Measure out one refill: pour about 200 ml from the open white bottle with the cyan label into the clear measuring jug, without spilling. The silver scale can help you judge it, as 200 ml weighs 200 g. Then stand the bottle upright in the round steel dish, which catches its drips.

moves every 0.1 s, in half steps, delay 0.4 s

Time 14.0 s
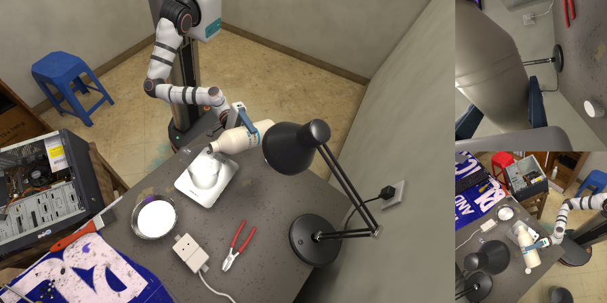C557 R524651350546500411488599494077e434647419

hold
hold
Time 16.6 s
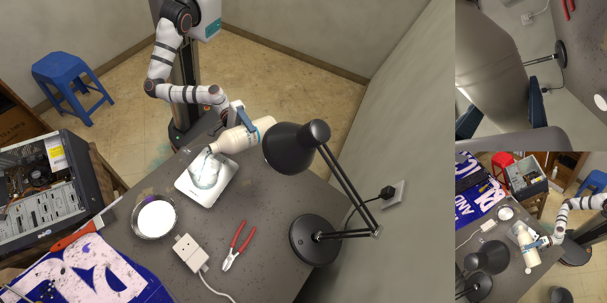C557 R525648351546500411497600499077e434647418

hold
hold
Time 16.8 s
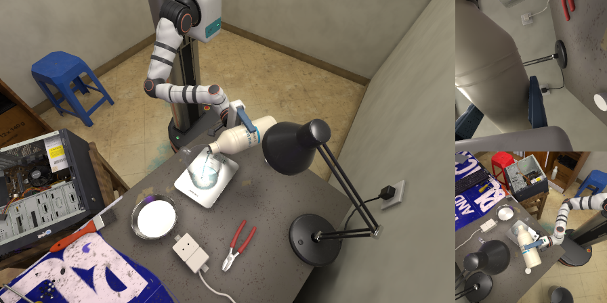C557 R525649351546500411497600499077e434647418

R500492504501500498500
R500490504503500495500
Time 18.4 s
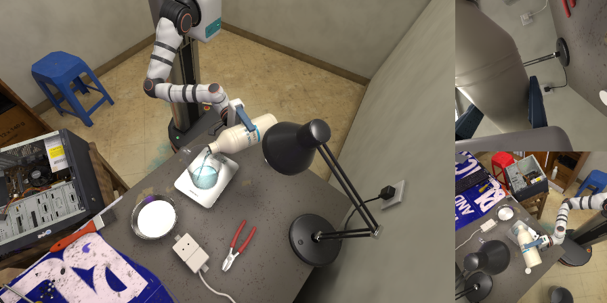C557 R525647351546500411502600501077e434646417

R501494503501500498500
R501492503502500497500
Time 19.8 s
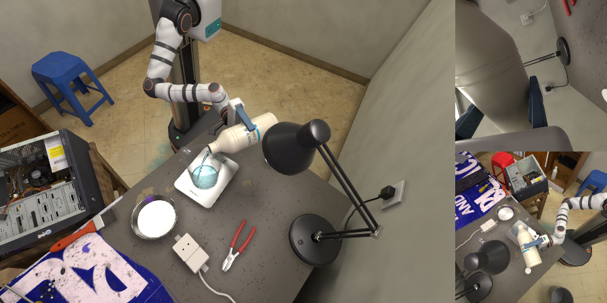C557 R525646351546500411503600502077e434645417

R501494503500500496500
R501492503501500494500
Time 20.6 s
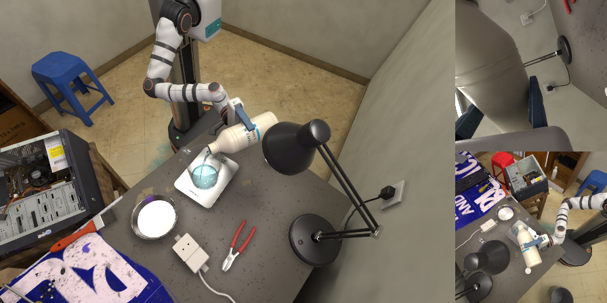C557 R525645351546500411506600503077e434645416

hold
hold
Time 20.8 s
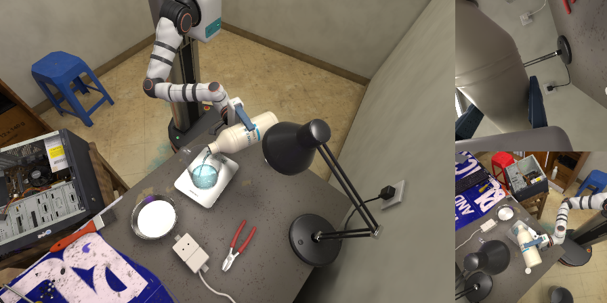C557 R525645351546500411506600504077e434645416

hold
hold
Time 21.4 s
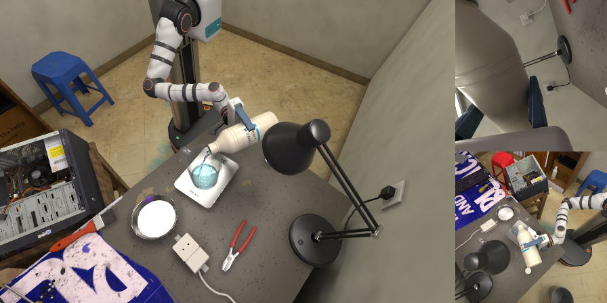C557 R525645351546500411506600503077e434645416

hold
hold
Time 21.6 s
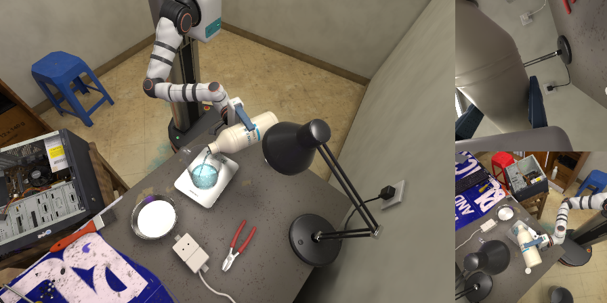C557 R525645351546500411506600503077e434645416

hold
hold
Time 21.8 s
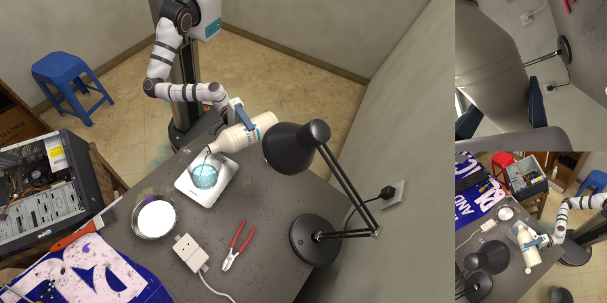C557 R525645351546500411506600503077e434645416

hold
R500500504499500502500
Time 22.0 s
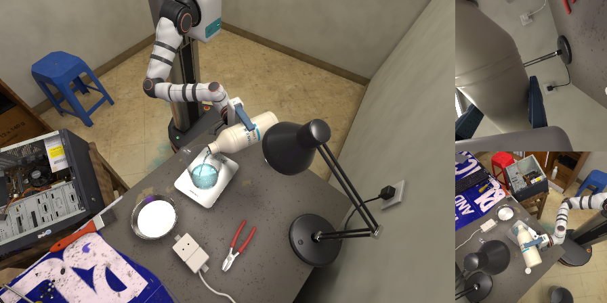C557 R525645351546500411506600503077e434645416

R498512503493500512500
R496524500487500523500
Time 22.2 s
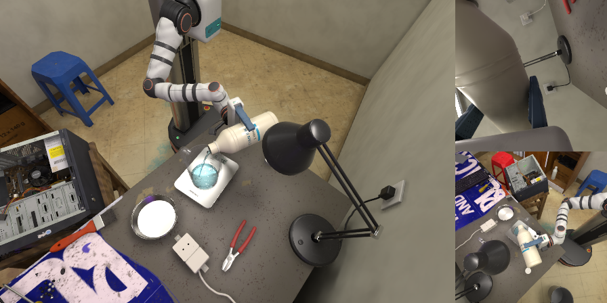C557 R525645351546500411506600503077e434645416

R492526498484500528500
R492522498484500528500
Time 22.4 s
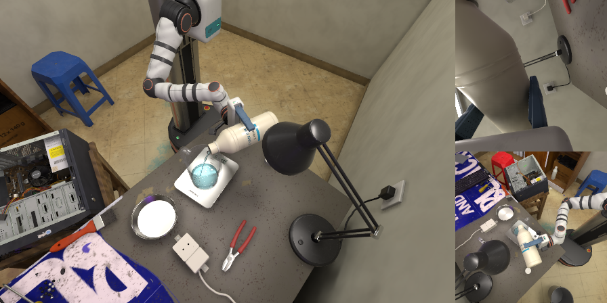C557 R525645351546500411506600503077e434645416

R490518497484500528500
R487512495484500528500
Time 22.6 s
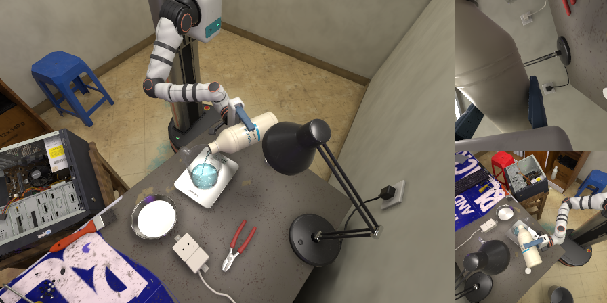C557 R525646351546500411502600501077e434646417

R485508494485500526500
R483508493485500526500
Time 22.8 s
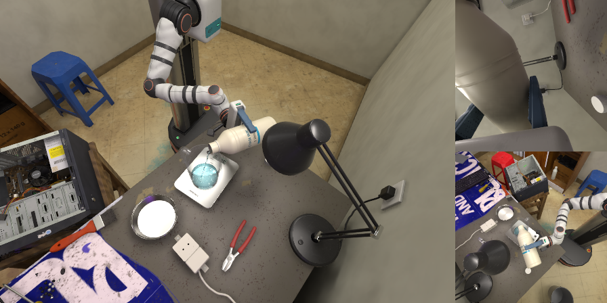C557 R524650350546500411491600495077e434647418

R482504492485500526500
R482502492485500526500
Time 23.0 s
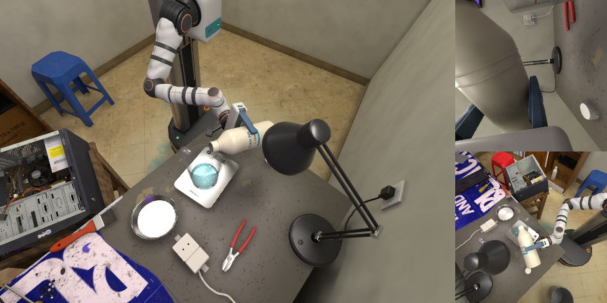C557 R523652350546500411480597490077e433647419

R485500494489500519500
R489498496493500512500
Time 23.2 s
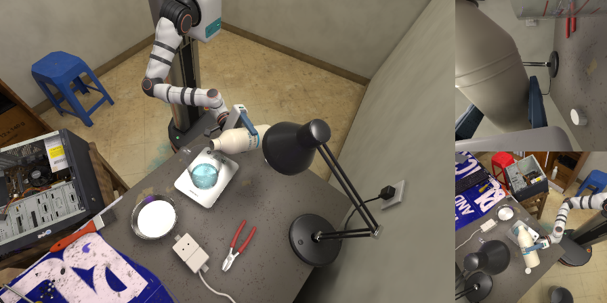C557 R522653349546500411469594484077e432646419

hold
R499498502499500502500
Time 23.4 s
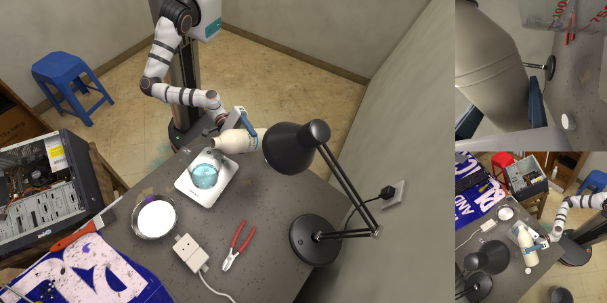C557 R519654348546500411459589479077e430644418

hold
hold
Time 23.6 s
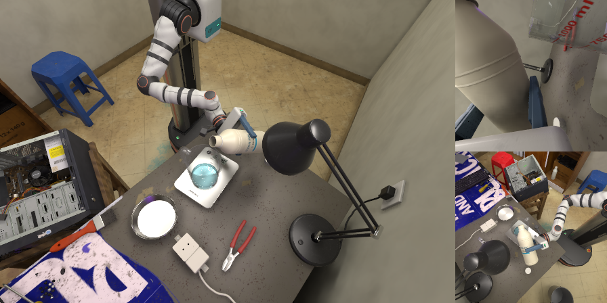C557 R518654347546500411452584475077e429642417

R494484499497502501500
R486468492496506503500
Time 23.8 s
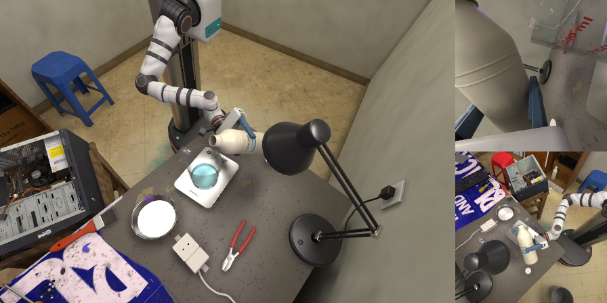C557 R517655347546500411450582474077e428641416

R477448483491510504500
R467432473485516506500
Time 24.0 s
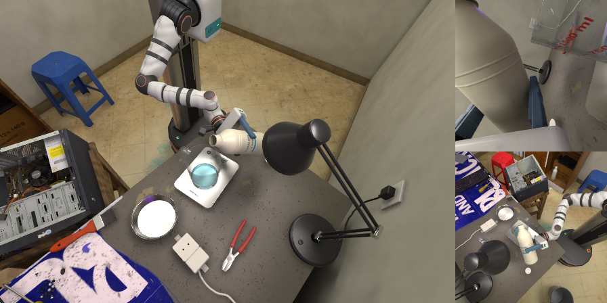C557 R517655347546500411449582473077e428641416

R458420461483520506500
R453414449479524509500
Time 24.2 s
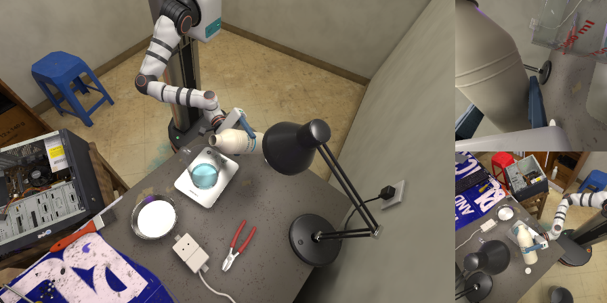C557 R516653346546500411448581473077e427640416

R448418441477524512500
R445426438477522517500
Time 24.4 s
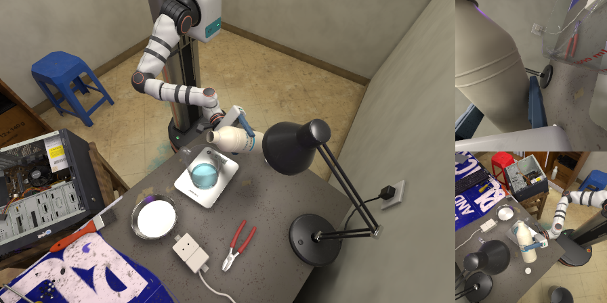C557 R514648344543498410446579473077e426635412

R445438435478520522500
R447450434479518525500
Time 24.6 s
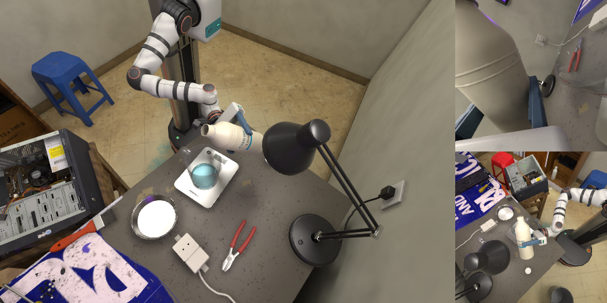C557 R509640340536493407442576472077e425627408

R450464433483514527500
R450474433487510532500
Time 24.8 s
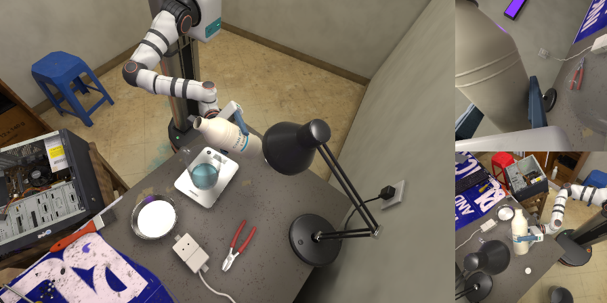C557 R503631333528487405435571471077e425620405

R445484430490508534500
R440492430495510534500
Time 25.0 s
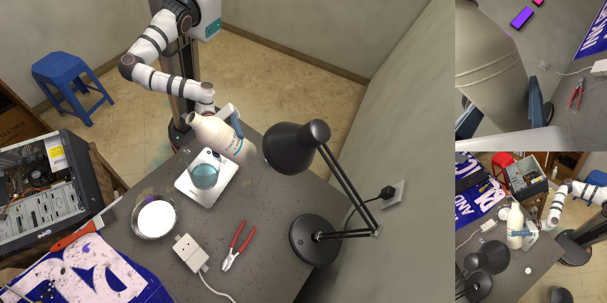C557 R497624326522482404427562471077e425613404

R431504432499510531500
R420516435501510528500
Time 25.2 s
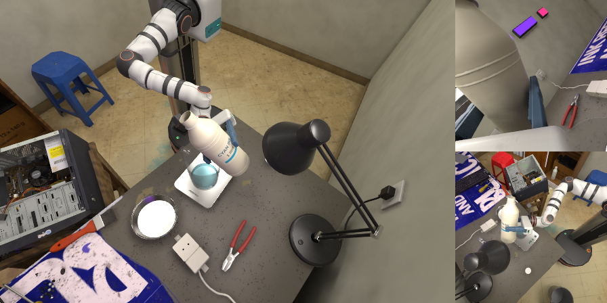C557 R492620318519478404419552471077e426610403

R412530444503512523500
R408542456507514516500
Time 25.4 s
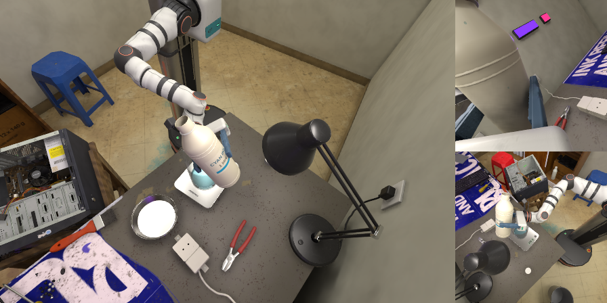C557 R486619310520476405412539472077e426606402

R407552469510514510500
R409560483510514508500
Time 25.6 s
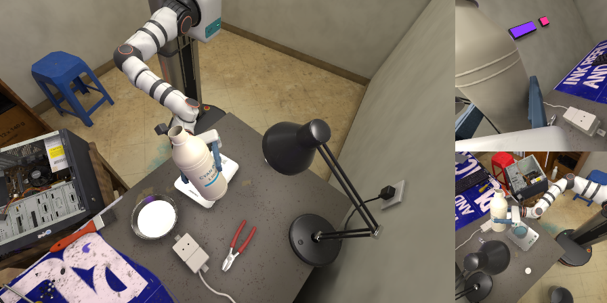C557 R479619302519478404407528476077e426605402

R410568498510510508500
R414570507512506511500
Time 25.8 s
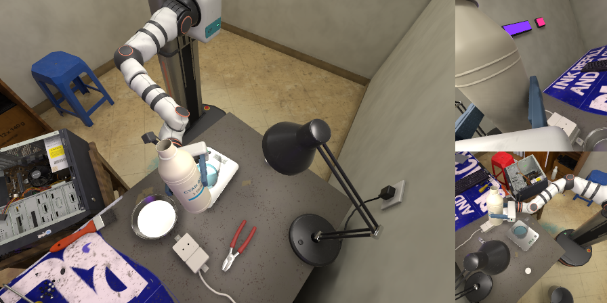C557 R469622296517481403404519480077e426607403

R431564512514500517500
R453554515513496518500
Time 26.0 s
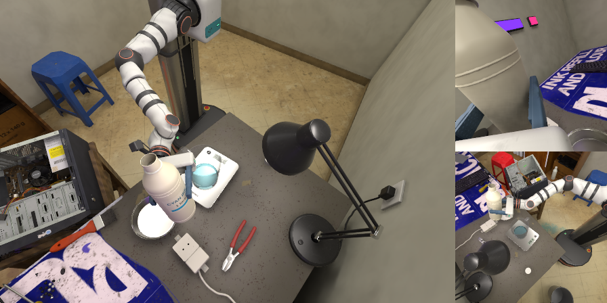C557 R459628292513485402402515485077e425610403

R477540512509496512500
R491528509506498506500
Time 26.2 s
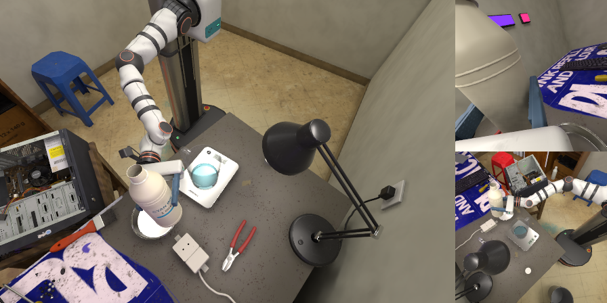C557 R450636291510489401401513489077e425611404

R499514506
hold
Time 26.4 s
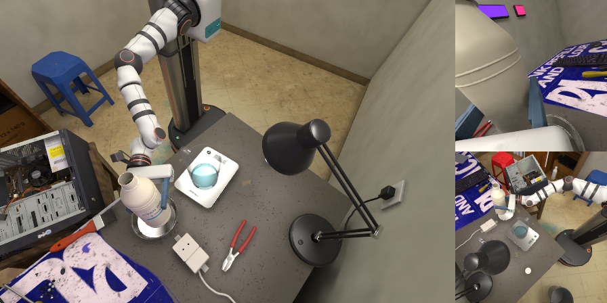C557 R442643292511494401401507489077e424611404

R502496505500500500500
hold
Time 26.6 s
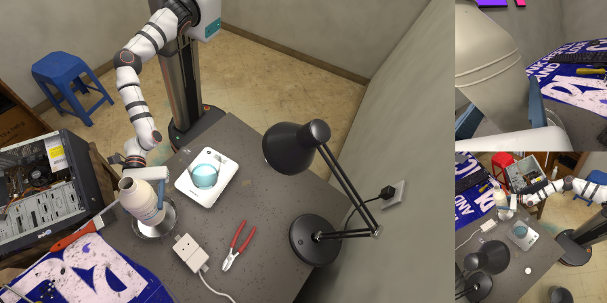C557 R439648293513499401401502487077e423612405

hold
R500496504
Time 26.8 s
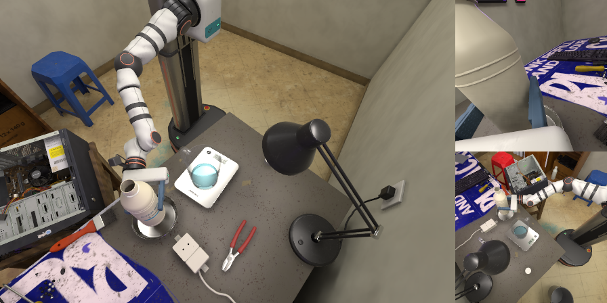C557 R439650293513500401401501487077e423614405

hold
R500502504
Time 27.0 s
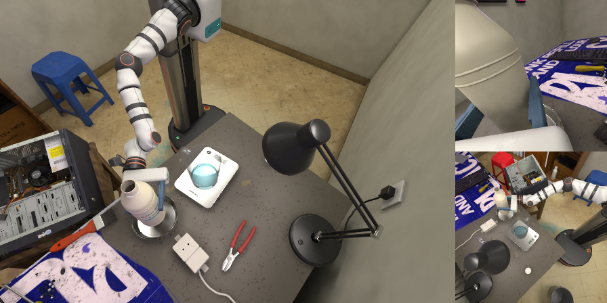C557 R439651293513500401401500487077e423614405

R500512504
R500522504
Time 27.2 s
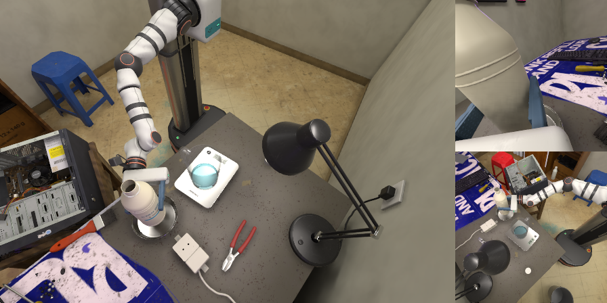C557 R439651293513500401401500487077e423614405

R502532505
R502532505
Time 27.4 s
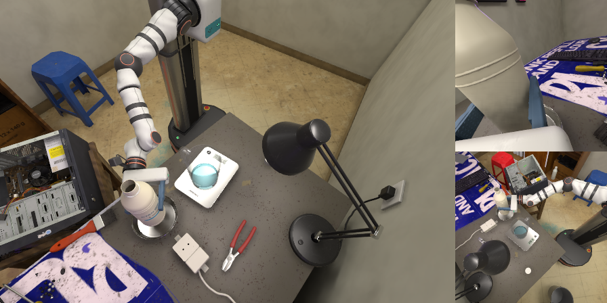C557 R439651293513500401401500487077e423614405

R502526505
R502518505
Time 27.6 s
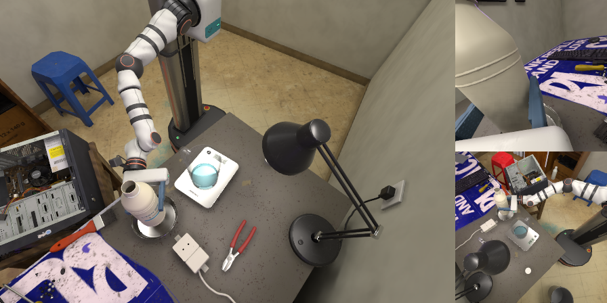C557 R438652293513500401401500487077e423617406

R502514505
R502506505
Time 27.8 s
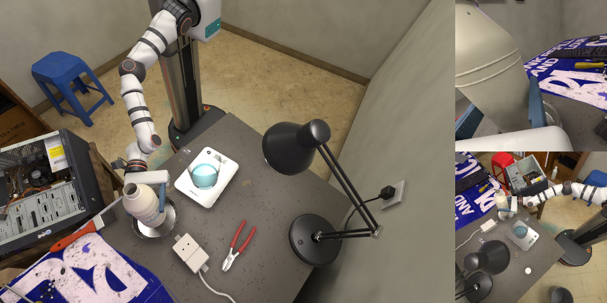C557 R438656293513500401401500487077e424622407

R502500505
hold
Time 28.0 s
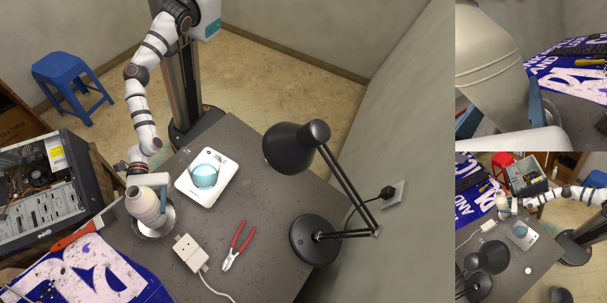C557 R438660293513500401401500487077e425626408

hold
R501500503502500501519
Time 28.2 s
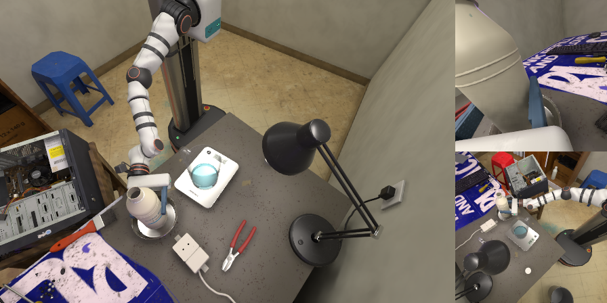C557 R439662293513500401401500487077e427629409

hold
R501500503500500500500
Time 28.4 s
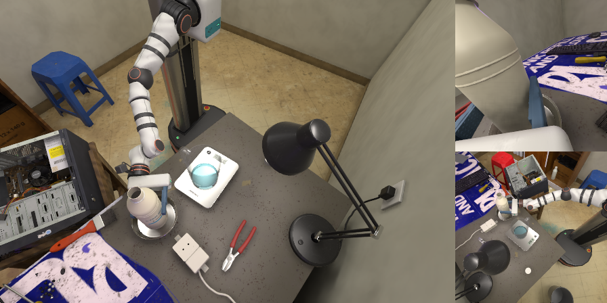C557 R439662293513500401401500487077e427630409

hold
R502496505
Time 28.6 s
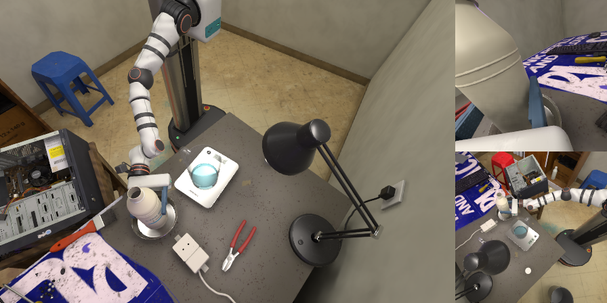C557 R439662293513500401401500487077e427630409

hold
R498496503
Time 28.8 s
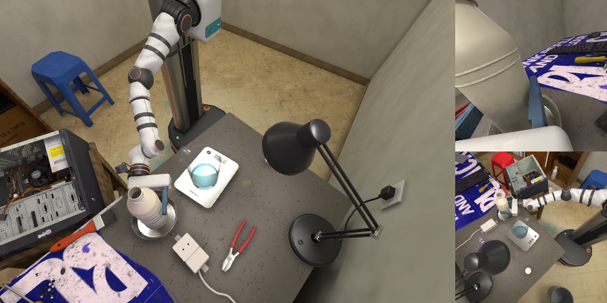C557 R439662293513500401401500487088e427630409

R492496502
R488496509497500501500
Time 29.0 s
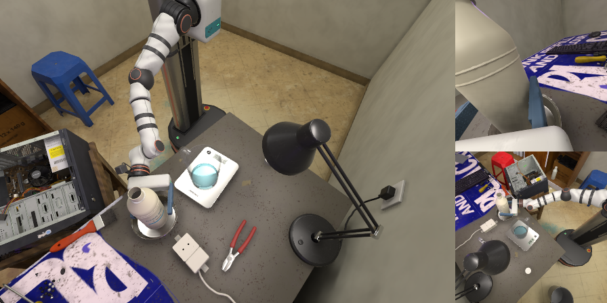C557 R439662293513500401401500487096e428630409

R490494522496500500500
R495490538492500498500
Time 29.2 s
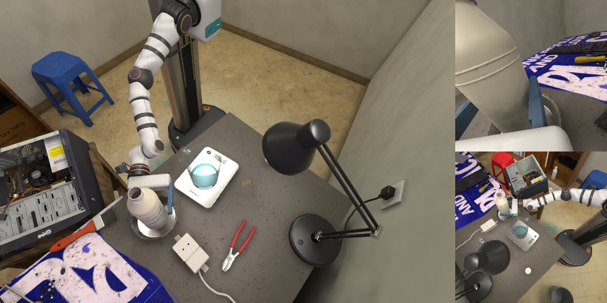C557 R438662293513500401401500487096e427630409

R494488556488500498500
R491482573480500498500
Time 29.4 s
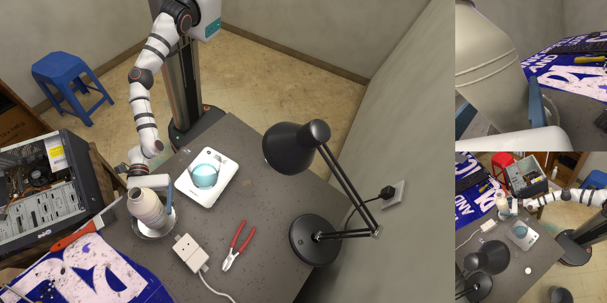C557 R438662293513500401401500487096e427630409

R490474588474500497500
R492470585471502498500
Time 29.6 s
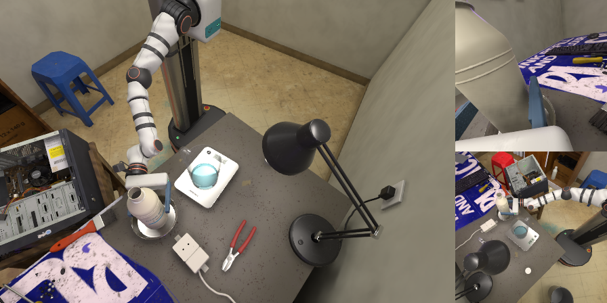C557 R436662295513499401401500487096e425628409

R494468565470502497500
R495470543474502497500
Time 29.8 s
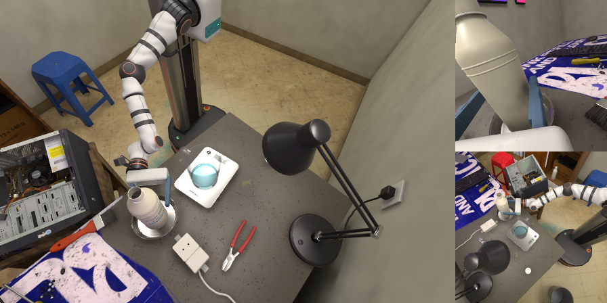C557 R435661300513494401401501487096e420623410

R496476528480500498500
R498484515488500498500
